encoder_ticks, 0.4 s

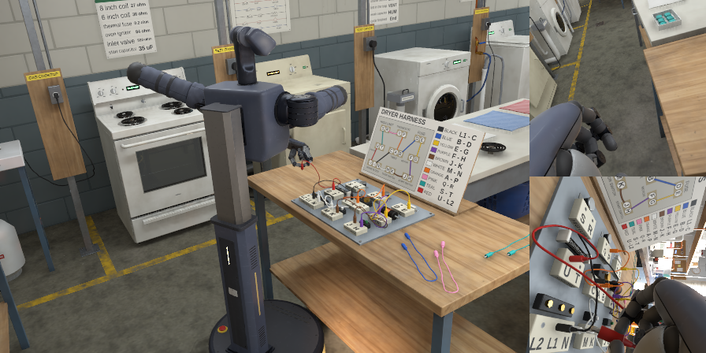R joints 87 -5 -118 107 107 -115 153, 256 -85 142, -55 -46 -69, 61 -79 4, 0, tips 18 36 106, 19 56 108, 7 45 62, -10 43 56, -22 42 51. L joints 46 126 -67 122 144 -36 -31, 320 433 271, -6 -34 -94, -99 17 0, 14, tips 17 -27 106, 17 -67 108, 6 -44 74, -10 -40 66, -22 -39 60. Torso joints 816. Base. Camera -1265 -1106 865, 72 58 -38, 60 -80 -8
3035,1988,703,3269,3262,735,3791,0,18,36,106,19,56,108,7,45,62,-10,43,56,-22,42,51,2571,3477,1281,3441,3682,1637,1695,14,17,-27,106,17,-67,108,6,-44,74,-10,-40,66,-22,-39,60,816,0,0,2048

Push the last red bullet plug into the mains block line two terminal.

2929,2031,612,3144,3309,747,3707,1,19,46,101,21,46,102,7,46,61,-11,44,55,-22,42,50,2573,3477,1279,3440,3682,1636,1692,14,16,-27,107,17,-67,108,6,-44,74,-10,-40,65,-21,-40,60,816,0,0,2048
